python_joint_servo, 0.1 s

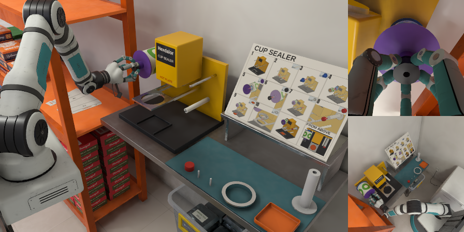R joints -51 47 103 48 -69 -79, 636 437 1050, 99 13 0, -11 84 54, 35, tips 0 -25 146, 25 -8 146, 16 21 146, -15 21 146, -23 -8 146. Torso joints 704. Base. Camera 6 -747 1619, 50 69 -53, 81 -59 0
arm.servo_j([-0.889, 0.819, 1.805, 0.830, -1.206, -1.373])
arm.gripper.move(0.035)
arm.move_thumb(0.000, -0.025, 0.146)
arm.move_index(0.025, -0.008, 0.146)
arm.move_middle(0.016, 0.021, 0.146)
arm.move_ring(-0.015, 0.021, 0.146)
arm.move_little(-0.023, -0.008, 0.146)
torso.move(0.704)
base.move(0.000, 0.000, 0.000)

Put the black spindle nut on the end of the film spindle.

arm.servo_j([-0.885, 0.820, 1.802, 0.817, -1.202, -0.928])
arm.gripper.move(0.020)
arm.move_thumb(0.001, -0.005, 0.135)
arm.move_index(-0.002, -0.001, 0.129)
arm.move_middle(-0.002, -0.001, 0.129)
arm.move_ring(0.003, 0.000, 0.131)
arm.move_little(0.002, 0.000, 0.131)
